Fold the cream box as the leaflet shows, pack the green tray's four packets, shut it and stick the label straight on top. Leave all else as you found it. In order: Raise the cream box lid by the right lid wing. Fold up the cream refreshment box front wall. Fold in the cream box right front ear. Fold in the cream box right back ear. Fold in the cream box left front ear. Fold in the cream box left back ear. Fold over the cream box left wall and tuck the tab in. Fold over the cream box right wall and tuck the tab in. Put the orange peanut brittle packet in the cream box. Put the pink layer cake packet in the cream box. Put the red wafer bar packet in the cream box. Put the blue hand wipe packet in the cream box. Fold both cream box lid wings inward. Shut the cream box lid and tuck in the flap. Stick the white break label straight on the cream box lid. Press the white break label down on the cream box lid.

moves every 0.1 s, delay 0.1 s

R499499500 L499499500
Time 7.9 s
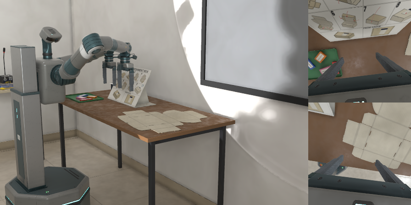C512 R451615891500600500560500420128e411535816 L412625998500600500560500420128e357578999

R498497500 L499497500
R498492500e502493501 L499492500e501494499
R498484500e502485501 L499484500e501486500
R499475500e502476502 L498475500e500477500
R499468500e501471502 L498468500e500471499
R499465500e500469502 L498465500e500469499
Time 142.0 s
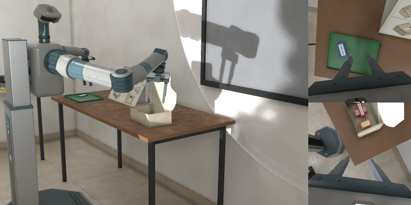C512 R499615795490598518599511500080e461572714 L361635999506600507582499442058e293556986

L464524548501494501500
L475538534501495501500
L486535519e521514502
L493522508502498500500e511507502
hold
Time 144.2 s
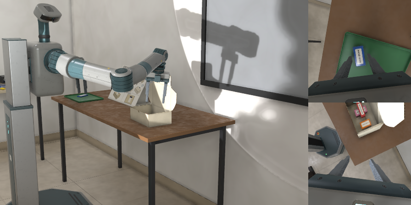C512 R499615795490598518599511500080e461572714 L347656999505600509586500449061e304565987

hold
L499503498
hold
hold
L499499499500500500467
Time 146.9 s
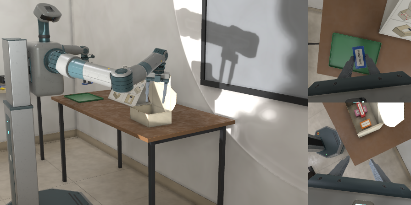C512 R499615795490598518599511500080e461572714 L363630999506599510582501443044e291556985

L543498436499506500500e515495503
L544498436498506499500e520496504
L543499437498506499500e523495504
L543499437499506499500
L543498437499506500500
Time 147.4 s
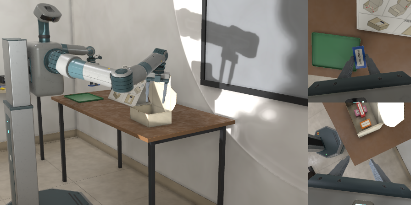C512 R499615795490598518599511500080e461572714 L381630999506599509577501436044e295554986

L543498437499506500500
L542498437499506500500
L542499437499506500500
L542498437500506500500e548492501
Re501497501 L542498438499506500500
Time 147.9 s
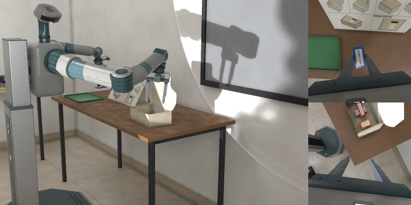C512 R499615795490598518599511500080e461573715 L398629992507599508572501430044e309552988

L542498438499506500500
L542497438499506499500
L542498438500506499500
L542498438500506499500
L542498438500506500500
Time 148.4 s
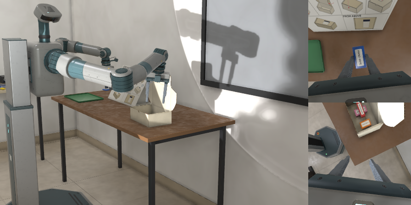C512 R499616795490598518599511500080e461572714 L416629967507599507566501425044e330549987

L542498438499506500500e563496483
L542498438499506500500
L542497438499506499500
L542497438500506499500
L542498438500506499500e561499470
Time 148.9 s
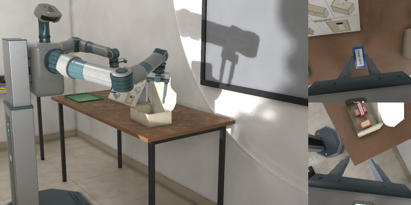C512 R499616795490598518599511500080e461572714 L433628943507600506559501419044e355548980

L542498438500506499500e562499465
L542498438500506499500e560500462
L542498438500506499500e558501459
L542498439499506499500e555500456
L542498439
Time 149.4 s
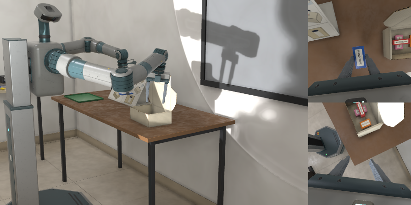C512 R499616795490598518599511500080e461571714 L451628918508599506552501415044e379547966

L541497439
L541497439
L541498439
L542498439e545503439
L542498438
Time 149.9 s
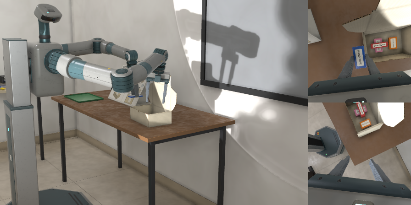C512 R499616795490598518599511500080e461572714 L468627893508600505549500413044e400548946

L542497438
L541498439
L541498439
L541501441
L538514446e523517424
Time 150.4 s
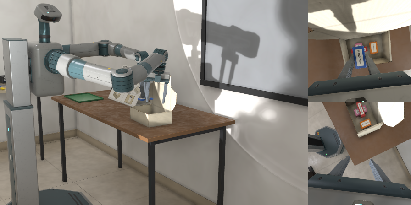C512 R499616795490598518599511500080e461572714 L485627868508600505549500413044e415550920

L532526456
L521526471
hold
hold
hold
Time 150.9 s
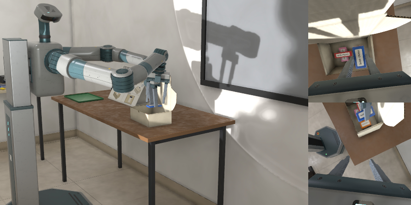C512 R499616795490598519599511500080e461572714 L498634851508600505549500413044e421557896

hold
hold
hold
L499499501
L499499502
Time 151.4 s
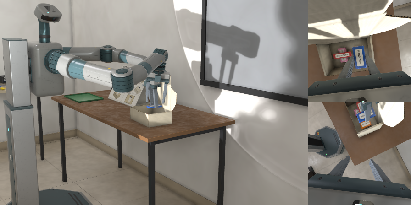C512 R499616795490598519599511500080e461572714 L498635851509599505549500413044e421557896

hold
L498499502
hold
L498499501
hold
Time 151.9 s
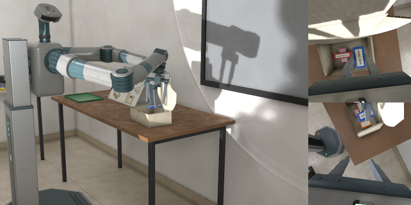C512 R499616795490598519599511500080e461572714 L498635852509599505549500413044e421557897

hold
L500522501
L502544501
L501556501
L501551501
L499538501
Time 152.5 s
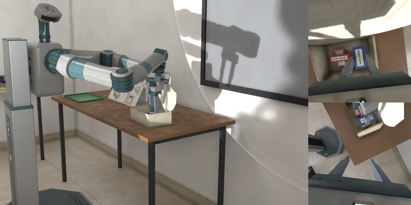C512 R499616795490598518599511500080e461572714 L499648852509600505549500413044e422564895

L498527500e500517489
L498516500
L498508500500500500513
hold
hold
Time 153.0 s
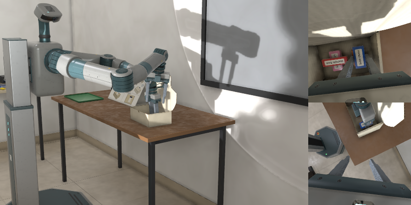C512 R499616795490598519599511500080e461571714 L499657852509599505549500413057e421571892

hold
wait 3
R505493513504495500500 L497479499
R511488526509489501500 L495458498
R516484537512485501500 L494440498
R518483541514483501500 L492435500500502499500e501460514
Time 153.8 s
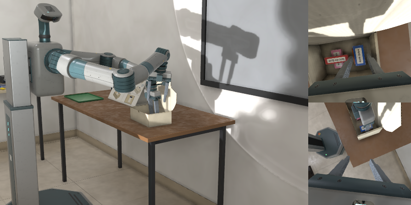C512 R501614799487596523599511507080e462572716 L498650852509599505549500413057e421568893

R519483542514483500500 L489436506499509497500e498459526
R519483542514483500500 L486440517498516495500e491462545
R519482542514483500500 L482450532497521494500e484470562
R519482543515483501500 L479462545497524493503e477478572
R519483542515483501500 L477472554497525493500e471488576
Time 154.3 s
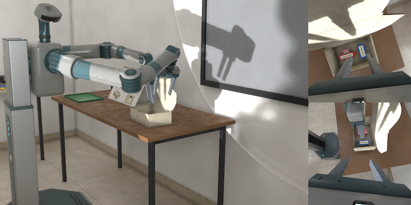C512 R510607816479590537594509533080e470574730 L494627857515599501534496406057e419552908

R517484540514484501500 L476479558497525493503e466492575
R512488528510489500500 L476481560497525493500
R506492516 L476482560497525492504
L475482560497525492500
L475482560497524492504
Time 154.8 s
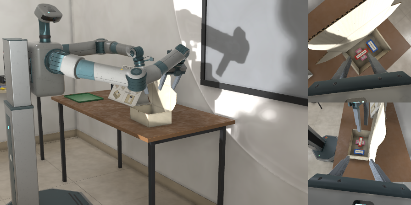C512 R516603828470584546587504549080e475575744 L485618881525596491499491400067e405548939

L475482560497524493500e452506555
L476483561497524493504
L476482561497525493500
L476482561497525492504
L476482560497525492500
